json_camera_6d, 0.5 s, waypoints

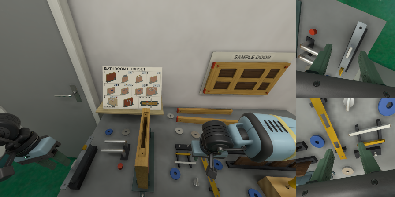R 238 261 465, 15 71 69, -98 4 18, 45. L -328 242 391, 29 78 56, -95 28 10, 50. Base. Head 2 35. Camera 1429, 0 -82 -57
{"right": {"position": [0.238, 0.261, 0.465], "rotation": [-0.102, 0.704, -0.703, -0.983, 0.036, 0.179], "gripper": 0.045}, "left": {"position": [-0.328, 0.242, 0.391], "rotation": [0.078, 0.559, -0.826, -0.954, 0.281, 0.100], "gripper": 0.050}, "base": [0.000, 0.000, 0.000], "head": [0.034, 0.603]}

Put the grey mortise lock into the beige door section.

{"right": {"position": [0.288, 0.300, 0.511], "rotation": [-0.030, 0.572, -0.820, -0.999, -0.027, 0.019], "gripper": 0.045}, "left": {"position": [-0.329, 0.260, 0.411], "rotation": [-0.032, 0.570, -0.821, -0.999, -0.016, 0.028], "gripper": 0.050}, "base": [0.000, 0.000, 0.000], "head": [0.034, 0.602]}
